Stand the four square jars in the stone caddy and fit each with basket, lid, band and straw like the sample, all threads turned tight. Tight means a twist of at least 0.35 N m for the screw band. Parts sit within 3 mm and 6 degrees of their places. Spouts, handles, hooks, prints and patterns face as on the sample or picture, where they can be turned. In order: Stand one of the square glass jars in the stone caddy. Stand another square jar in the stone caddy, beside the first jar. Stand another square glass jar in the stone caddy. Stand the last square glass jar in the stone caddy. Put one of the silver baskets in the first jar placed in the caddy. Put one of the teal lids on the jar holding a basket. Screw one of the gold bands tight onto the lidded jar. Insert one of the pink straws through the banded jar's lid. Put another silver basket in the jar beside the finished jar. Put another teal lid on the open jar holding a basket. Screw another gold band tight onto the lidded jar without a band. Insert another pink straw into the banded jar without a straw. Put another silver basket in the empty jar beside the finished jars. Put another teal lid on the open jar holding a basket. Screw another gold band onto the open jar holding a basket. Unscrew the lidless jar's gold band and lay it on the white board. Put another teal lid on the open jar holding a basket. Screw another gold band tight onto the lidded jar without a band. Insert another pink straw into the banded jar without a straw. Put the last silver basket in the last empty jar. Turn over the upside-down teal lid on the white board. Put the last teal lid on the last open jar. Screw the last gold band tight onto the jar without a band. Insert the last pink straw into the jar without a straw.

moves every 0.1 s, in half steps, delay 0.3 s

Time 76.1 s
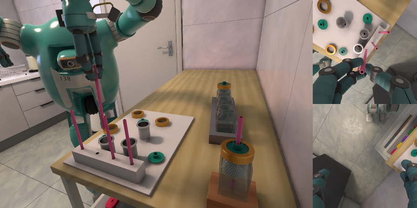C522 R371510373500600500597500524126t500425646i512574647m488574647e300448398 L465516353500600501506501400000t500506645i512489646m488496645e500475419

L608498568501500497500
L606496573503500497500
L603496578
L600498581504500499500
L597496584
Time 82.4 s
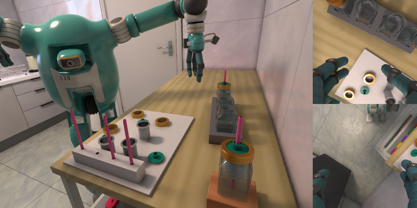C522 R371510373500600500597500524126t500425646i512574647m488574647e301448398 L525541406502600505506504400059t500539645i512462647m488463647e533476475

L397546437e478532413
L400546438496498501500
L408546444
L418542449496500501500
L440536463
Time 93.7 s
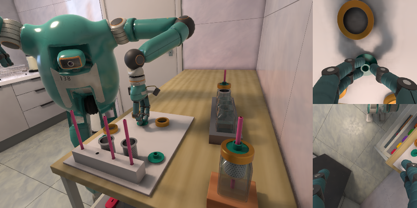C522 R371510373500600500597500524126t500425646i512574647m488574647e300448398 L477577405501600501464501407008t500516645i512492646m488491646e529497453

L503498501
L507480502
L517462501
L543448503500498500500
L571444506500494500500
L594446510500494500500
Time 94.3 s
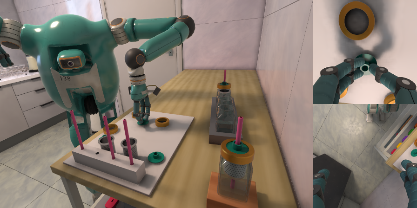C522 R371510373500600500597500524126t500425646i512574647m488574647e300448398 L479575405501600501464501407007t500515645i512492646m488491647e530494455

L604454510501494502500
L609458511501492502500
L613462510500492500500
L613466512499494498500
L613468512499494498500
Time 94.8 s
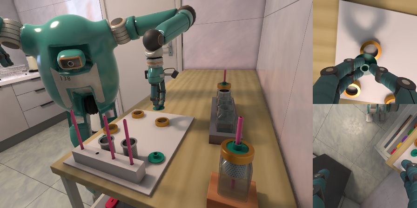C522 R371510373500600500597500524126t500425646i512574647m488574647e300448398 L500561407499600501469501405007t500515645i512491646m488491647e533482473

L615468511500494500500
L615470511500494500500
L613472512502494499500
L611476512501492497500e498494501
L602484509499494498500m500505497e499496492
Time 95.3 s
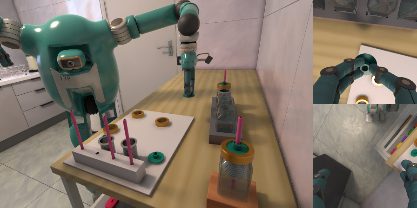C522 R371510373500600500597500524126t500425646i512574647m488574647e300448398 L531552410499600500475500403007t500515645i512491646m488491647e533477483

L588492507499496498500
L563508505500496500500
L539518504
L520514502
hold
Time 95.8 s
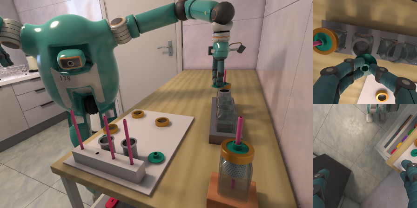C522 R371510373500600500597500524126t500425646i512574647m488574647e300448398 L557547413499600500480500402007t500515645i512492646m488491646e533477481

hold
hold
L497504499
L497510499
L498512501
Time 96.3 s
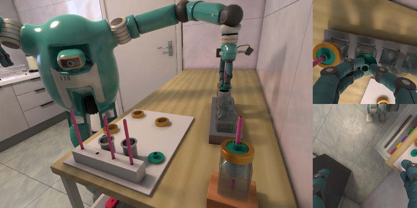C522 R371510373500600500597500524126t500425646i512574647m488574647e300448398 L561550413499600500481500402007t500515645i512492646m488491646e533478480

L500510500
L500506500
L500504500
hold
L500502500
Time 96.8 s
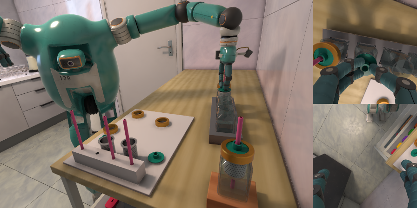C522 R371510373500600500597500524126t500425646i512574647m488574647e300448398 L561552413499600500481500402007t500515645i512492646m488491646e534479480

Lm500504499
hold
Lt500496498i500502499m500503499
Lt500499500i500501500m500501500
L500500500500498500500t500501500i500499500m500499500
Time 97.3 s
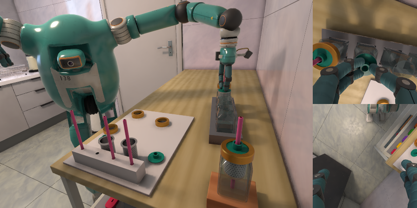C522 R371510373500600500597500524126t500425646i512574647m488574647e300448398 L561552413499600500481500402007t500515645i512492646m488491646e534479480

Lt500502500i500498500m500498500
L498498501t500503500i500496500m500497500
L490486501t500504500i500495500m500496500
L476476504499496498500t500511500i500485500m500486500
L444488508499482498500t500519500i500478500m500479500
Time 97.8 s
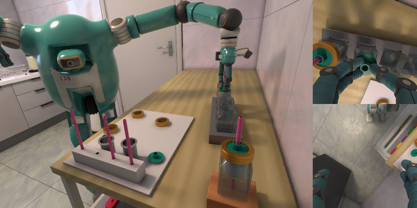C522 R371510373500600500597500524126t500425646i512574647m488574647e300448398 L561552413499600500482500402012t500518646i512489646m488489647e534479480

L409508511500468500500t500524500i500473500m500473500
L390520512501462502500t500517500i500479500m500479500
L385526514501458502500i500488500
L381530516501456502500
L381530516500456500500
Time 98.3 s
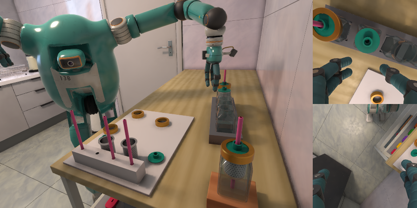C522 R371510373500600500597500524126t500425646i512574647m488574647e300448398 L543552415500600500501500400063t500542646i512462647m488462647e533475486

L382530513500456500500
L380532514501454502500
L383532515501454502500
L383534515501456502500e505524456
L383534515501456502500
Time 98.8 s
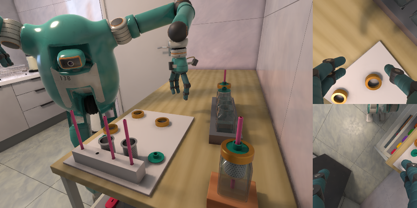C522 R371510373500600500597500524126t500425646i512574647m488574647e300448398 L511560419501600501541500409070t500545646i512457647m488457647e533476485

L385534514500456500500
L397534513500460500500
L411532512501464502500
L435528508501474502500
L456524506500486500500
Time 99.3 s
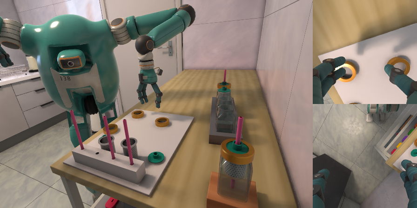C522 R371510373500600500597500524126t500425646i512574647m488574647e300448398 L481569423501600500572499431070t500545646i512457647m488457647e533487469

L478514503500494500500
hold
L500500500
hold
L500502500t500496500i500504500m500504500
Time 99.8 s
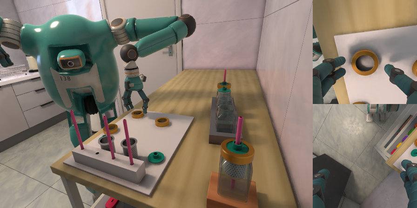C522 R371510373500600500597500524126t500425646i512574647m488574647e300448398 L471574424501600501581500441071t500545646i512457647m488457647e532495461

L502514499t500495500i500505500m500505500
L502528499m500505500e499508496
L500526500t500495500i500505500m500505500
L500516500t500495500i500505500m500505500
Lt500495500i500505500m500505500
Lt500495500i500505500m500505500
Lt500495500i500505500m500505500
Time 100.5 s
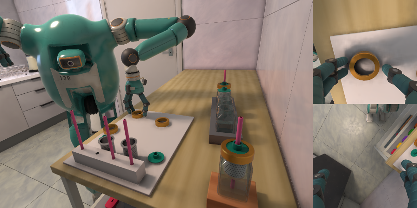C522 R371510373500600500597500524126t500425646i512574647m488574647e301448398 L471579424501600501581500441059t500539646i512463647m488463647e531497460

Lt500499500i500501500m500501500
Lt500489497i500508498m500508498
Lt500479494i500516496m500516496
Lt500471490i500522494m500522494
hold
L502498499500498500500t500472491i500522495m500523495
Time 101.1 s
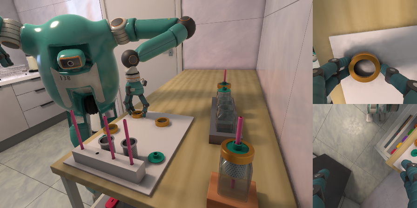C522 R371510373500600500597500524126t500425646i512574647m488574647e300448398 L471579424501600501581500441050t500534646i512467647m488467647e531497460

L514484498500492500500i500522494m500523494
L532468496500482500500
L561458493500460500500
L587454489500438500500
L605452487500424500500
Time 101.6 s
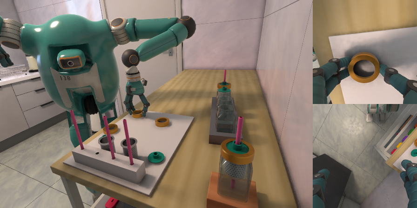C522 R371510373500600500597500524126t500425646i512574647m488574647e300448398 L473577424501600501583500444048t500533645i512468646m488467646e532493463

L611450487500420500500
L615450486500418500500
L615452484500416500500
L615454486500416500500
L615454486499418498500
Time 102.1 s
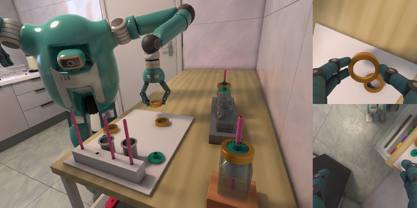C522 R371510373500600500597500524126t500425646i512574647m488574647e300448398 L498564421500600501600500504048t500533645i512468646m488467646e534479482

L617456485499418498500
L617458485500418500500
L617462485500418500500
L617466485501418497500
L607478486501426497500
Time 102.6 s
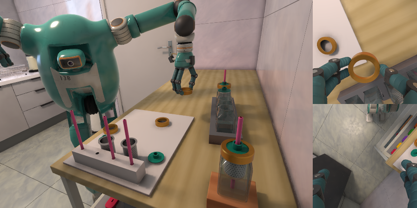C522 R371510373500600500597500524126t500425646i512574647m488574647e300448398 L529552417499600500568500573048t500533645i512468646m488467646e532473489

L595490488499438498500e502512468
L569508492499458498500
L541520495499478498500
L519518500
hold
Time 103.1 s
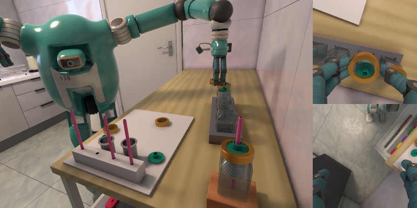C522 R371510373500600500597500524126t500425646i512574647m488574647e300448398 L557545414499600500508500600048t500533645i512468646m488467646e533477482

hold
hold
L499506498
L499510498
L499512498
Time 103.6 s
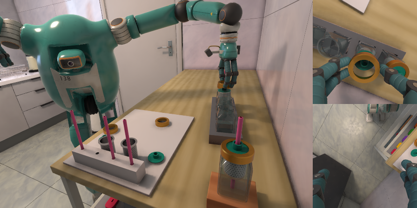C522 R371510373500600500597500524126t500425646i512574647m488574647e300448398 L561548413499600500502500600048t500533645i512468646m488467646e533478481

L500512500
L500516500
L500520500
L500520500
L500516500
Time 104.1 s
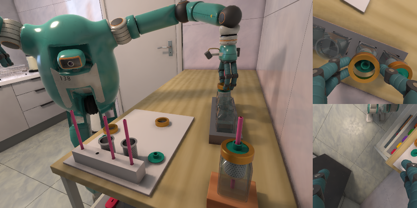C522 R371510373500600500597500524126t500425646i512574647m488574647e300448398 L561551413499600500502500600048t500533645i512468646m488467646e534479480

L500510500
L500506500
hold
hold
L500502500500530500500
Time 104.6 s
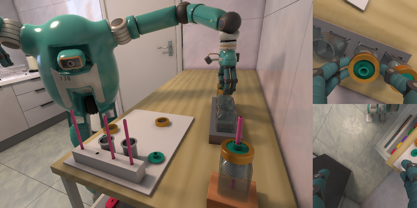C522 R371510373500600500597500524126t500425646i512574647m488574647e300448398 L561555413499600500502500600048t500533645i512468646m488467646e534480480

L500502500500562500500
L500502500500584500500
L500502500502598499500
L498502501502604499500
L498502501500606500500
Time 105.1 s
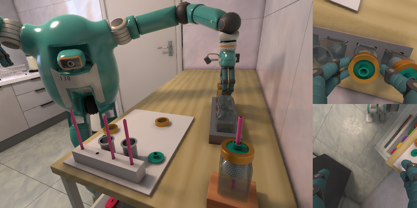C522 R371510373500600500597500524126t500425646i512574647m488574647e300448398 L561555413499600500531500595048t500533645i512468646m488467646e534480480

L500502500500606500500
L499504498502606499500
L499504498502608499500
L498504501500608500500e500498500
L498504501500606500500
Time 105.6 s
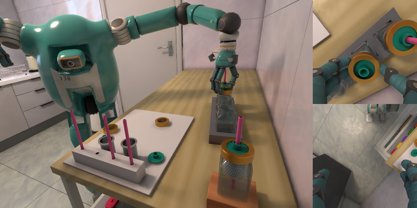C522 R371510373500600500597500524126t500425646i512574647m488574647e300448398 L561555413499600500596501528048t500533645i512468646m488467646e534481480

L498504501500606500500
L500504500503608501500
L500504500502606499500
L498504501500606500500
L498504501500606500500
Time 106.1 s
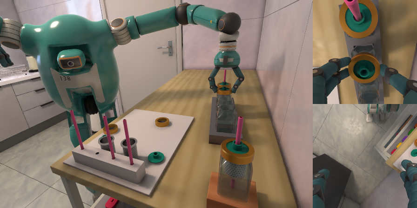C522 R371510373500600500597500524126t500425646i512574647m488574647e300448398 L561555413499600500576500435048t500533645i512468646m488467646e534481480

L499504503500608500500
L501504502500606500500e499494498
L501504502500606500500
L501504502500606500500
L499504503500606500500
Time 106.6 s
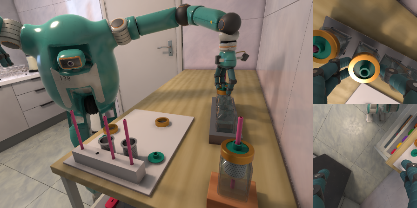C522 R371510373500600500597500524126t500425646i512574647m488574647e300448398 L561555413499600500488500401048t500533645i512468646m488467646e534481480

L498504501502608499500
L500504500502608499500
L501504502501606502500
L501504502501606502500
L501504502500606500500
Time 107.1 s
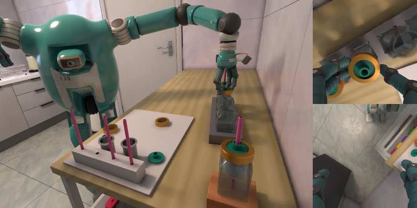C522 R371510373500600500597500524126t500425646i512574647m488574647e300448398 L560556413500600500410500455048t500533645i512468646m488467646e534482480

L501504502500606500500
L501504502500604500500
L501504502500592500500
L501502502501574502500
L503502501501544502500
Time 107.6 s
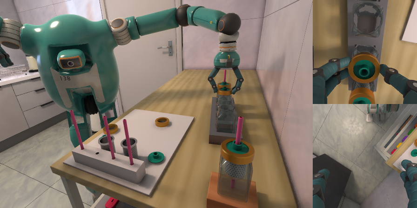C522 R371510373500600500597500524126t500425646i512574647m488574647e300448398 L560556413500600500413500550048t500533645i512468646m488467646e534483481

hold
hold
L500502500
Lt500479494i500517496m500517496
Lt500493499i500506499m500506499
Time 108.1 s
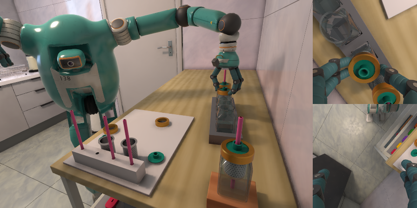C522 R371510373500600500597500524126t500425646i512574647m488574647e300448398 L561556413499600500444500583048t500533645i512468646m488467646e534483481

L500502500502496499500t500501500i500499500m500499500
Lt500502500i500498500m500498500
L500502500500492500500t500503500i500497500m500497500
L500496500500466500500t500503500i500496500m500497500
L501488502500438500500i500497500m500497500
L502490499500414500500t500502500e497486499
L500496500500400500500m500499500e499490496
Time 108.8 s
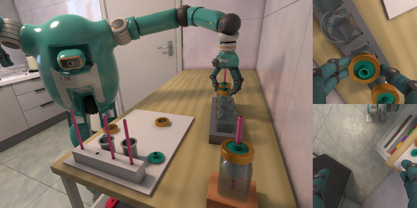C522 R371510373500600500597500524126t500425646i512574647m488574647e300448398 L560556413499600501435499576056t500537645i512465646m488464646e534483481

L499498498500394500500
L500500500500392500500
L500500500500392500500
L500502500500392500500
L500500500500392500500
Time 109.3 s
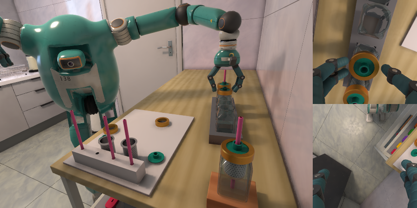C522 R371510373500600500597500524126t500425646i512574647m488574647e300448398 L561554413499600501400499495059t500538645i512463646m488462646e534481480

L500500500500392500500
L500500500500392500500
L500500500500392500500
L500500500500392500500
L500500500500392500500
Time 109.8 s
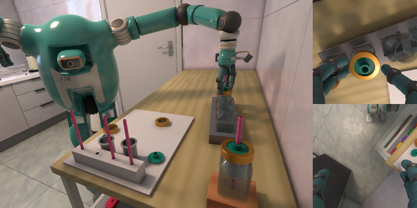C522 R371510373500600500597500524126t500425646i512574647m488574647e300448398 L561554413499600500450500413059t500538645i512463646m488462646e534481480

L500500500500392500500
L500502500500394500500
L500508500500406500500e499492496
L500512500500424500500e500498494
L500508500500456500500e500502500
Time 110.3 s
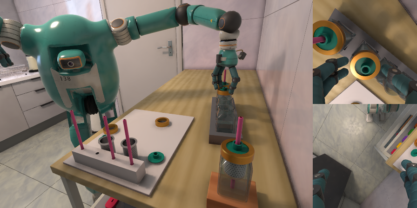C522 R371510373500600500597500524126t500425646i512574647m488574647e300448398 L561554413499600500546500411059t500538645i512463646m488462646e534481481

Le501504497
L500500500500498500500
hold
L500500500t500496500i500504500m500504500
Lt500495500i500505500m500505500
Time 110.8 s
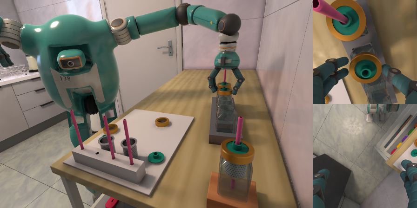C522 R371510373500600500597500524126t500425646i512574647m488574647e300448398 L561556413499600500574501433059t500538645i512463646m488462646e534481480

L500500500500502500500t500495500
L500500500500504500500t500501500i500505500m500505500
L500500500500508500500i500500501m500505500
L500500500500532500500i500499500
L500500500500562500500t500495500i500503500m500502500
L500502500500586500500t500484497i500512498m500510498
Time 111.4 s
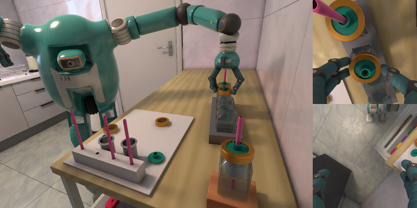C522 R371510373500600500597500524126t500425646i512574647m488574647e300448398 L561556413499600500572501431053t500537645i512467646m488468646e534481480

L500502500500602500500t500474493i500519495m500518495
L501500502500608500500t500473491i500521494m500521494
L500500500500610500500t500472491i500522494m500522494
L500500500500610500500i500522494
L500500500499610498500
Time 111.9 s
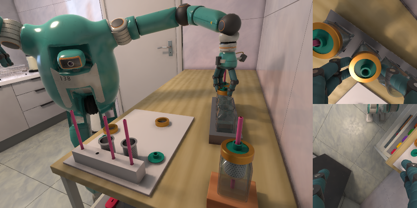C522 R371510373500600500597500524126t500425646i512574647m488574647e300448398 L560556413499600500502500400048t500534645i512469646m488470646e534482480

L500500500499610498500
L500500500500610500500e499496498
L499500498501610502500
L499500498500608500500
L500502500500596500500
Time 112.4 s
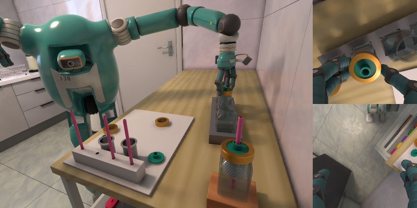C522 R371510373500600500597500524126t500425646i512574647m488574647e300448398 L561556413500600500416500446048t500534645i512469646m488470646e534482480

L500500500500578500500
L498500501501556502500
L498500501501540502500
L497500499498532501500
L497500499498530501500
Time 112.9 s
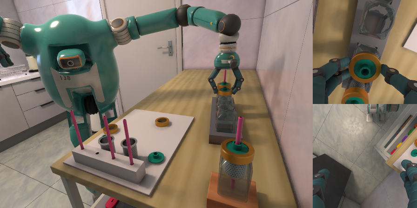C522 R371510373500600500597500524126t500425646i512574647m488574647e301447398 L561556413500600501402499522048t500534645i512469646m488470646e534483480

L497500499500530500500
L497500499501528502500
L497500499501522502500
L497500499500516500500
L497500499500514500500
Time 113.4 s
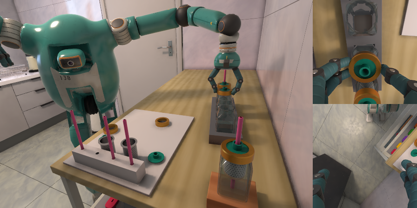C522 R371510373500600500597500524126t500425646i512574647m488574647e301447398 L561556413499600500412499547048t500534645i512469646m488470646e534483481

L497500499500512500500
L500500500500498500500
hold
hold
hold
